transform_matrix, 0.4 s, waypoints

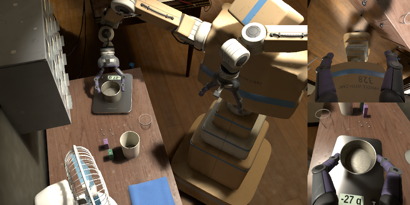R 319 -509 55, 60 44 -67, 59 -81 0, 87, tips 0 -54 146, 0 50 147. L 281 -41 244, 0 0 -100, 0 -100 0, 126, tips 0 75 146, 0 -74 147. Camera 977 97 1148, -51 -30 -81, -51 86 0
right matrix: 0.542 0.591 0.598 0.319 0.397 -0.807 0.438 -0.509 0.741 0.000 -0.671 0.055; gripper: 0.087; thumb: 0.000 -0.054 0.146; index: 0.000 0.050 0.147
left matrix: 1.000 0.000 -0.002 0.281 0.000 -1.000 0.002 -0.041 -0.002 -0.002 -1.000 0.244; gripper: 0.126; thumb: 0.000 0.075 0.146; index: 0.000 -0.074 0.147

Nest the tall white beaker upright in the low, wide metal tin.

right matrix: 0.540 0.591 0.599 0.319 0.395 -0.807 0.440 -0.509 0.743 -0.001 -0.670 0.055; gripper: 0.109; thumb: 0.000 -0.063 0.146; index: 0.000 0.063 0.147
left matrix: 1.000 0.000 0.000 0.281 0.000 -1.000 0.001 -0.041 0.000 -0.001 -1.000 0.244
